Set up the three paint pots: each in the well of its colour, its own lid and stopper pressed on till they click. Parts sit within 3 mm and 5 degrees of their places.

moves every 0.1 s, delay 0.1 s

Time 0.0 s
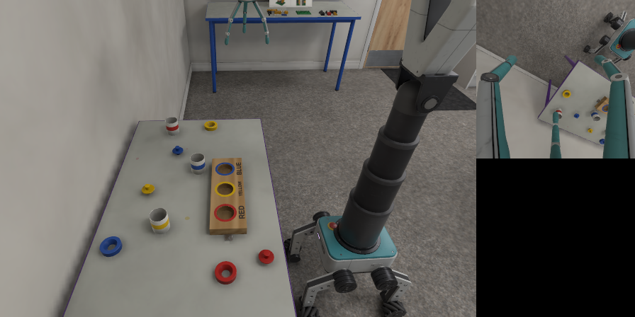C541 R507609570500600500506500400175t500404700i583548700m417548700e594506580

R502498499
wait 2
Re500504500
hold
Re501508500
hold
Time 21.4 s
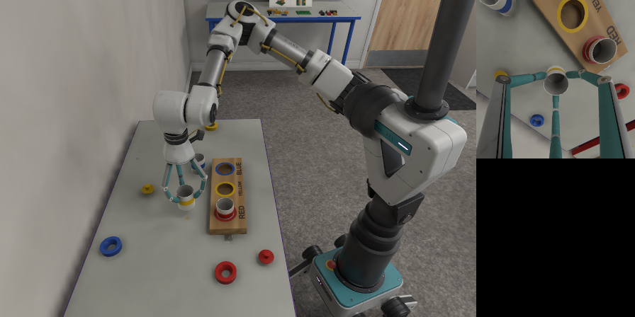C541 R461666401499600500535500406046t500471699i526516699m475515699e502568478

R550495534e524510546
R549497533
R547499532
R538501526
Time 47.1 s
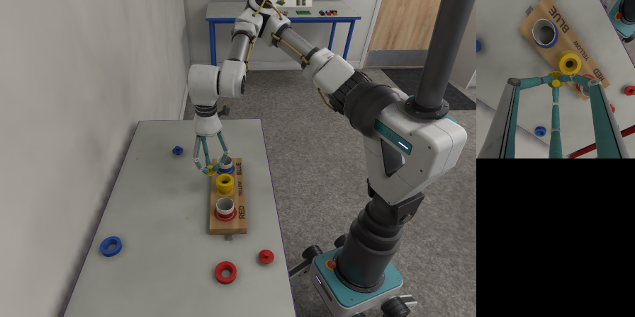C541 R479659421499600500535500406011t500489699i510506699m489507699e517570503

R519512498
R509509499
hold
hold
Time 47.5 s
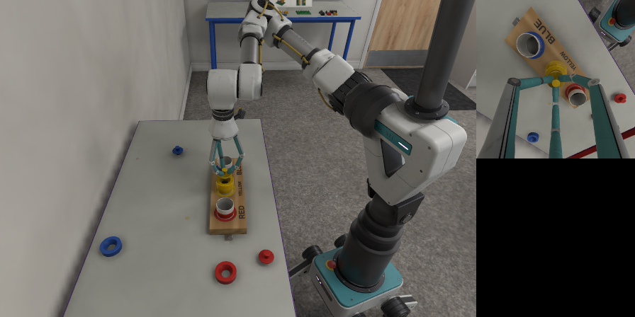C541 R488662420500600500535500406011t500489699i510506699m489507699e518572505

hold
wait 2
R501501499
R500503498
R500506498
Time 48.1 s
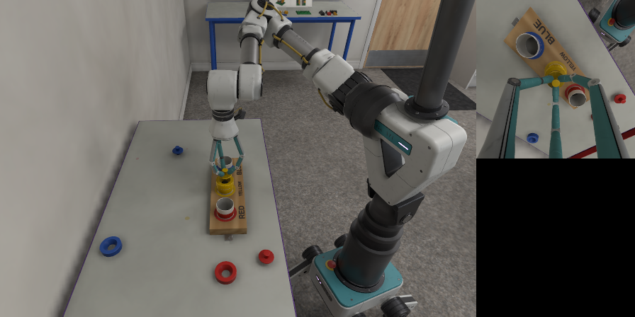C541 R488663420500600500535500406011t500489699i510506699m489507699e518572505

R500507499
R501509500
R501511500
R502513499
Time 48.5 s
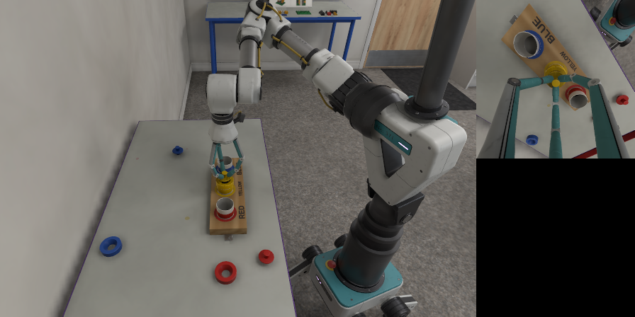C541 R488665420500600500535500406011t500489699i510506699m489507699e517573504

R502512499
R501510499
R501511499
R501512500500500500500
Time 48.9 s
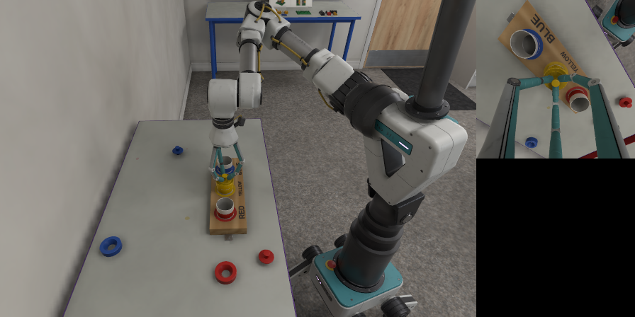C541 R488668420499600500535500406011t500488699i510505699m489506699e517574504

hold
hold
hold
R501507499t500508498i489494497m510494497
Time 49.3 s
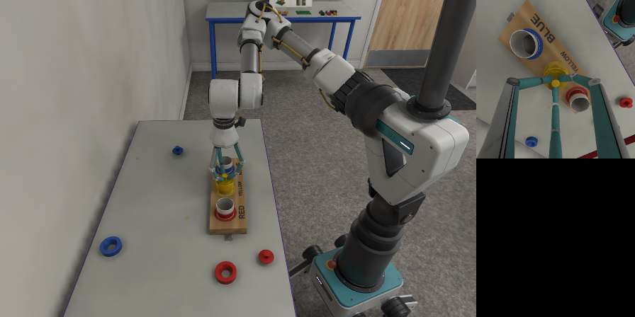C541 R488669420499600500535500406011t500488698i510505698m489506698e517574504

R501503499t500499500i500500501m500500501
R501501499i501500500m499500500
R501500500t500499500i501501500m498501500
R502499500t500499500i501502500m498501500
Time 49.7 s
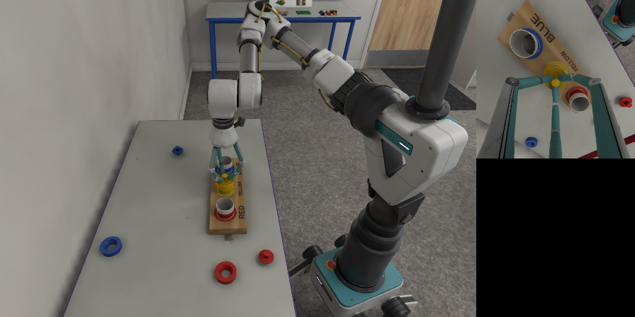C541 R488668420499600500535500406014t500486698i512505698m488507698e517574504

Rt500497500i502502500m497502500
R502498500t500490501i509506501m491505501
R502495499t500493501i506504501m494503501
R502485498t500489501i509506501m492505501
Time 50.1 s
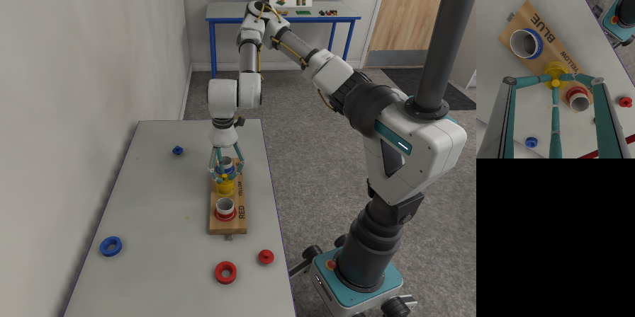C541 R488668420500600500535500406023t500482699i515508698m484509698e517574504

R501475493t500490500i509505500m492505500e502493499
R499473477t500487500i512507500m488507500e493484484
R497479458t500488500i512507500m488507500e481477464
R495489443
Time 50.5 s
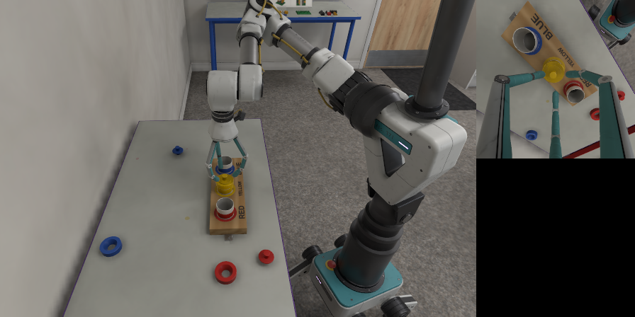C541 R488662417499600500535500406051t500467699i527516699m473516699e517570502

R495496437t500496500
R496499436
R496500436e473497444
R495501436e473507446
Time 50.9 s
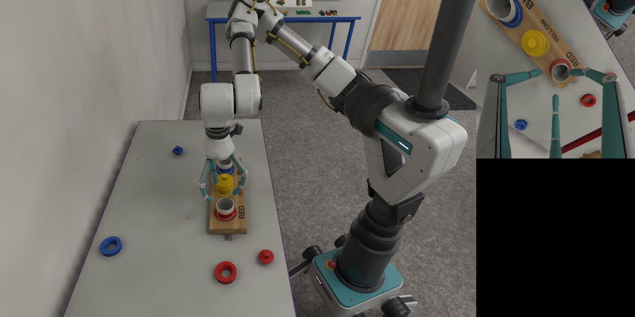C541 R485659393499600501535501406068t500459699i535520699m465520699e507560481

R495505439e472520452
R496518449e474527458
R498532461e474539469
R499538477
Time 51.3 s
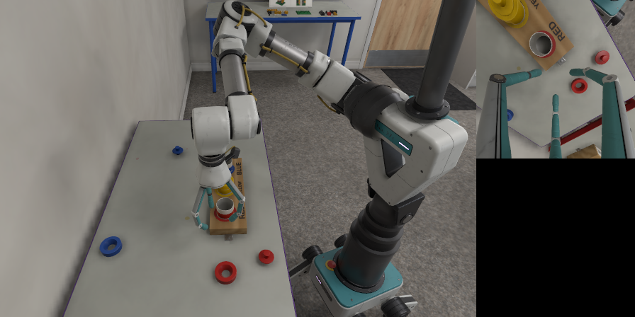C541 R483663373500600501535501406069t500459699i535520699m465520699e498564461

R500533489e485536493
R501520496e492522501
hold
hold
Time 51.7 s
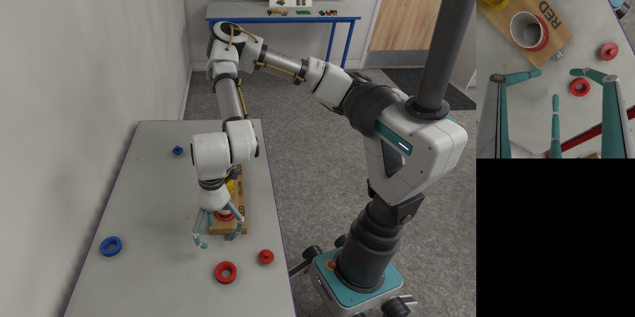C541 R483674369500600501535501406069t500459699i535520699m465520699e492576456

hold
hold
B500502500
B500511500
